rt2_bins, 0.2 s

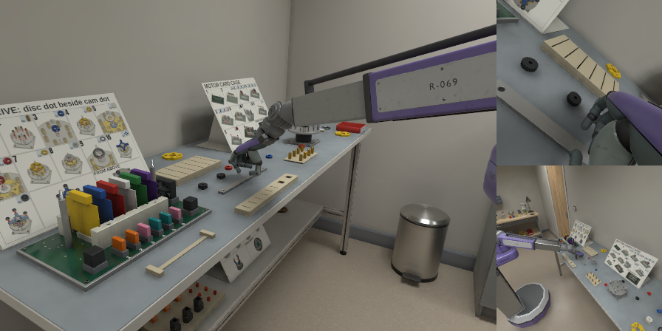R 673 -459 17, 0 0 -100, 98 -20 0, 14, tips 17 25 103, 17 71 105, 6 36 86, -9 31 78, -19 32 70. Base. Camera 336 520 394, 30 -90 -32, -95 -32 2

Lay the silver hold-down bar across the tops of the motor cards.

0 128 129 124 128 128 126 217 128 128 128 128 128 128 128 128 128 128 128 128 128 128 128 128 128 128
